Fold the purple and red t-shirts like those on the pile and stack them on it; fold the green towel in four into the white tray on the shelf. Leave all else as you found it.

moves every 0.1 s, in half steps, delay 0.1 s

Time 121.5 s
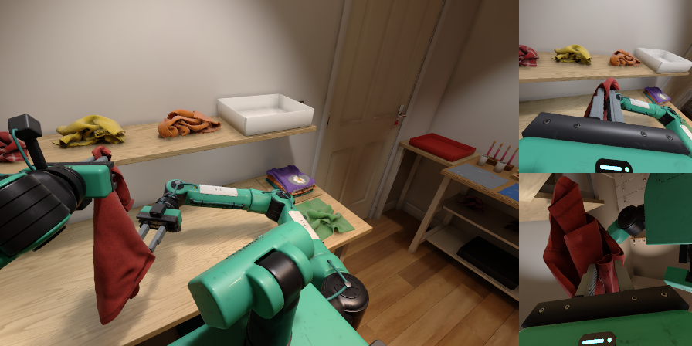C530 R436629367487510401599500487032e531647442 L429564360484521597599500516007e377596254

hold
hold
hold
hold
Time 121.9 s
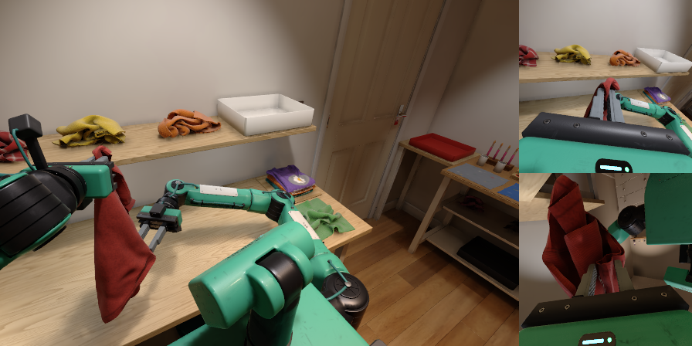C530 R436629367487510401599500487032e531647442 L429564360484521597599500516007e377596254

hold
R501498496500500500497
R502500492500500500490
R502500490500500500490
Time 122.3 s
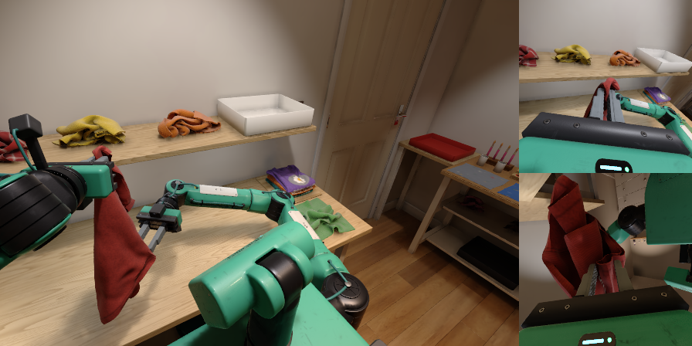C530 R436629367487510401599500487022e531647442 L429564360484521597599500516007e377596254

R502500492500500500490
R501500494500500500490
R501500494500500500494
R503500497502500500494
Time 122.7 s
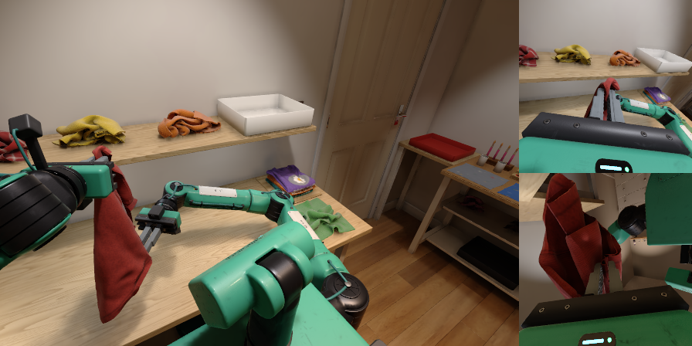C530 R436630365487510401599499487003e531647441 L429564360484521597599500516007e377596254

R503498497
hold
hold
R502500499
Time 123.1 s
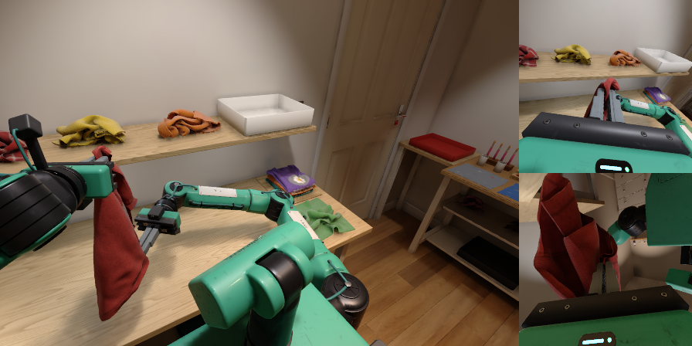C530 R436630365487511401599500487003e530647441 L429564360484521597599500516007e377596254

hold
hold
hold
hold
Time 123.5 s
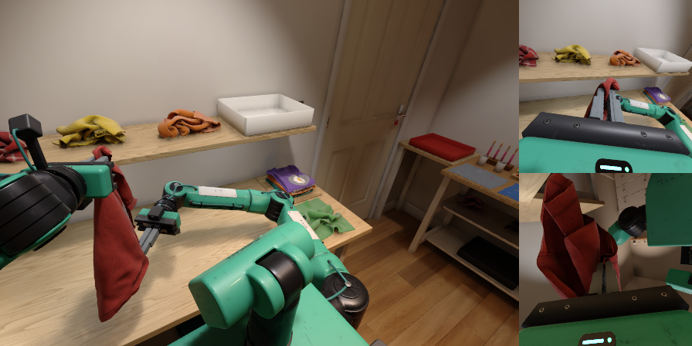C530 R436630365487511401599500487003e530647441 L429564360484521597599500516007e377596254

hold
hold
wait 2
R511494505502506499500e521488507 L503498497500496494500
R522490512507514498500e540472512 L503500497498492485500
